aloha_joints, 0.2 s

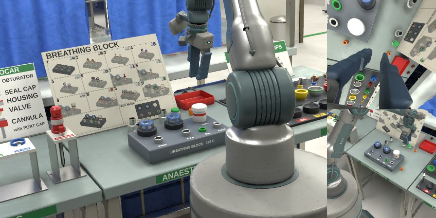R joints 12 32 94 5 47 63, 631 -107 174, 13 4 -99, 97 21 14, 25. Torso joints 161. Base. Camera -941 559 673, 89 -31 -34, -35 -93 -6
[0.202, 0.561, 1.635, 0.088, 0.819, 1.096, 0.28, 0.161, 0.000, 0.000, 0.000]

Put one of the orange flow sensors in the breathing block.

[0.231, 0.649, 1.542, 0.207, 0.844, 0.542, 0.28, 0.161, 0.000, 0.000, 0.000]
